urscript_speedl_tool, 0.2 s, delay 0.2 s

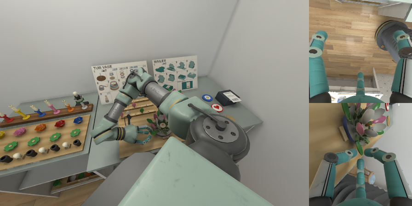R -32 527 290, 78 55 30, 61 -52 -60, 18, tips 0 -17 146, 16 9 146, -14 8 146. L -619 273 -7, 0 100 0, 63 0 78, 142, tips 0 82 147, 71 -41 147, -71 -41 147. Base. Head -51 45. Camera 613, 0 70 71, 100 0 0

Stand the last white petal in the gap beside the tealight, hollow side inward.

speedl(in_tool([0.165, -0.145, -0.041, 0.54, -0.77, 0.26]), a=5) # right
rq_move(222) # right
set_thumb([0.000, 0.000, 0.000]) # right
set_index([0.000, 0.000, 0.000]) # right
set_middle([0.000, 0.000, 0.000]) # right
speedl(in_tool([0.000, 0.003, -0.001, 0.00, 0.00, 0.00]), a=5) # left
rq_move(0) # left
set_thumb([0.000, 0.000, 0.000]) # left
set_index([0.000, 0.000, 0.000]) # left
set_middle([0.000, 0.000, 0.000]) # left
set_base([0.000, 0.000, 0.00])
set_head([0.00, 0.00])
